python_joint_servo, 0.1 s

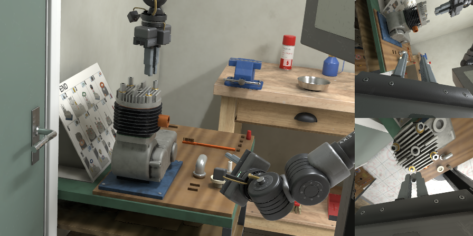R joints 111 5 -130 74 -58 31 -148, 617 -127 1169, -1 0 -100, -79 -61 1, 12. L joints 55 45 -98 64 5 67 -68, 537 225 1031, 1 -100 -9, -53 -8 84, 30. Torso joints 932. Base. Camera 1110 1360 1542, -35 -89 -31, -94 34 8
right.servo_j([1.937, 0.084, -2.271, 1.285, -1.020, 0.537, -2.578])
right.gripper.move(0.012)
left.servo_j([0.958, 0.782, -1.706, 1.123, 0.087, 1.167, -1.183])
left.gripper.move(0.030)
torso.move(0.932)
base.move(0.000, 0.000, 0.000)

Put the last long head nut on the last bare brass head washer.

right.servo_j([1.917, 0.053, -2.298, 1.247, -0.992, 0.549, -2.659])
right.gripper.move(0.000)
left.servo_j([0.958, 0.781, -1.706, 1.123, 0.087, 1.166, -1.183])
